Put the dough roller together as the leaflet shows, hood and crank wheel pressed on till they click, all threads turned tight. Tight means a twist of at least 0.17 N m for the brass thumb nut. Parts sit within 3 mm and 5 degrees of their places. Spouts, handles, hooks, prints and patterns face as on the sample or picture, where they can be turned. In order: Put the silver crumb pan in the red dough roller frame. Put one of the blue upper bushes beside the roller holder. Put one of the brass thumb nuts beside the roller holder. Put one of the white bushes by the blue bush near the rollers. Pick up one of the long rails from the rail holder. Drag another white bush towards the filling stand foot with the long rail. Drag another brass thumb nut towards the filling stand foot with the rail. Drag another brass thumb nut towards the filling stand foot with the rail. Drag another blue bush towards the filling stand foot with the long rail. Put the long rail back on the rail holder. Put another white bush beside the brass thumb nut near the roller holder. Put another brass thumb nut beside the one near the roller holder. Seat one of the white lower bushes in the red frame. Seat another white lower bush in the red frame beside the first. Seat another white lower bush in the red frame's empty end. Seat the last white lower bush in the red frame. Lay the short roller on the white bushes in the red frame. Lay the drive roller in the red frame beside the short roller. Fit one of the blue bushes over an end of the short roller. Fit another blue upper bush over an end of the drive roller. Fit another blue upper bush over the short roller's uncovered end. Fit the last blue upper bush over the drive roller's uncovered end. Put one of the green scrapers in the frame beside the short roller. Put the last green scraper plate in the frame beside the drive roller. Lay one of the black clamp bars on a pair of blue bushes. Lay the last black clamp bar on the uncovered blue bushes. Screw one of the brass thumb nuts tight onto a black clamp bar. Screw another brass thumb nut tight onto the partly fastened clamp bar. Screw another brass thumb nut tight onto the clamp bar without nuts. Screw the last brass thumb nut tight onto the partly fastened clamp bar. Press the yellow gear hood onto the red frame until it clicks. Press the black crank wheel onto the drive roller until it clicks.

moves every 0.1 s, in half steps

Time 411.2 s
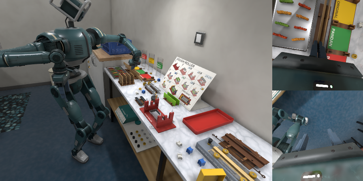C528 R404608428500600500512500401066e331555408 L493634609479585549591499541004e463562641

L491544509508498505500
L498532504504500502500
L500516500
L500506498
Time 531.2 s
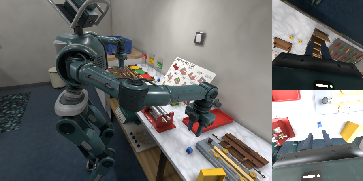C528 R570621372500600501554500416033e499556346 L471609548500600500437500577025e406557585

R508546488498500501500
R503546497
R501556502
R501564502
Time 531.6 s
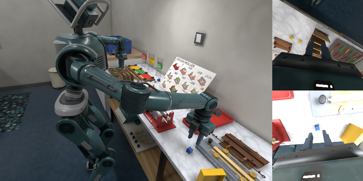C528 R571631370500600500554500416033e501561348 L471609548500600500437500577025e406557585

R500554500
R500536500
R500518500
hold
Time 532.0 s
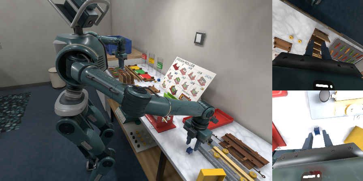C528 R571640370500600500554500416033e501564350 L471609548500600500437500577025e406557585

R500500500
hold
hold
R498510501
R496522500
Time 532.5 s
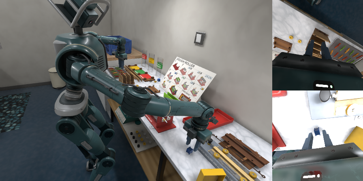C528 R570641370500600500554500416033e501565350 L471609548500600500437500577025e406557586

R496528500
R497526499
R500516500
hold
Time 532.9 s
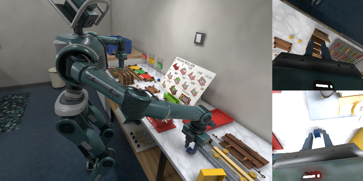C528 R570646370500600500554500416033e501567351 L471609548500600500437500577025e406557586

hold
R500500500500498500467
hold
hold
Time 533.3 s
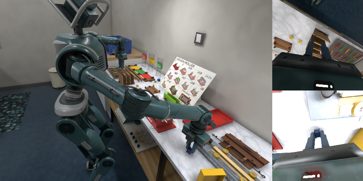C528 R570646370500600500555500416019e501567351 L471609548500600500437500577025e406557586

hold
hold
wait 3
R500486500
R500472500
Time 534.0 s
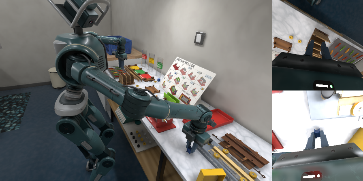C528 R570644370500600500555500416018e501567350 L471609548500600500437500577025e406557586

R500456500
R500444500
R500422500
R499404503
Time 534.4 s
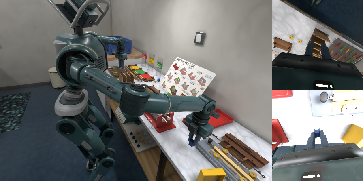C528 R570630370500600500554500416018e500562348 L471609548500600500437500577025e406557586

R493398514500502500500
R486406530e496458491
R480432545500504500500
R476462558501506502500
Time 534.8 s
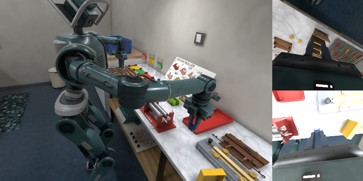C528 R567613377501600500552499415018e499554346 L471609548500600500437500577025e406557586

R478488557501506502500
R481496553501504502500
R475500565501506502500
R466500584500508500500
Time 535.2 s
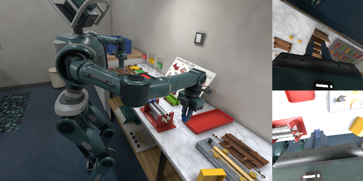C528 R562612391500600500549500413018e500553347 L471609548500600500437500577025e406557586

R464502586500508500500
R468500580501506502500
R474500563501504502500e515494520 Le501500502
R480502550500504500500e511492517
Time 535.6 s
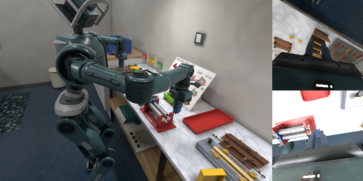C528 R556612406500600500545500411018e504553352 L471609548500600500437500577025e406557586

R479506554502506499500
R475512560
R481520549500504500500
R491524525
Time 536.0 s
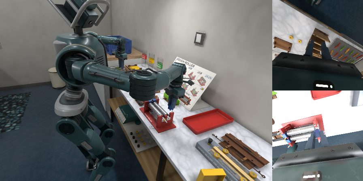C528 R552615417500600500542500409018e507553356 L471609548500600500437500577025e406557586

R495518509
R498506501
hold
hold
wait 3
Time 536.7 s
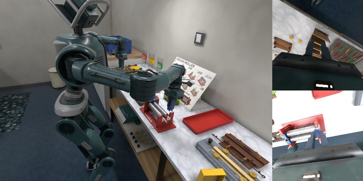C528 R551617417500600500542500409018e507554357 L471609548500600500437500577025e406557586

R498512501
R497526499499500498500
R497532499
R497530499
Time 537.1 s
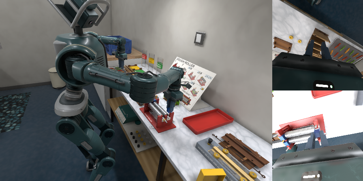C528 R551621417501600500542499409018e507556357 L471609548500600500437500577025e406557586

R500524500
R500518500
R499512498
R499512498500500500500
